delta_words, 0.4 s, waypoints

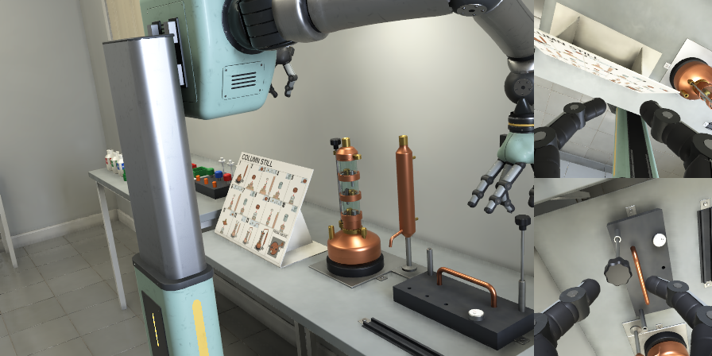R 472 390 1069, -3 100 -2, -93 -4 -36, 40, tips 0 -30 145, 23 103 129, 0 28 146, -23 102 129. L 22 192 1736, 1 100 -1, 80 -1 -61, 29, tips 0 24 145, 23 -102 129, 0 -23 147, -23 -102 129. Base. Camera 674, -3 26 97, 99 11 0

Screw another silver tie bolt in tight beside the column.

R right 3 down 33 away 1 tipaway 0 close 1t500500500i500501500m500500500r500501500 L right 0t500500500i500500501m500500500r500501501 B500500500
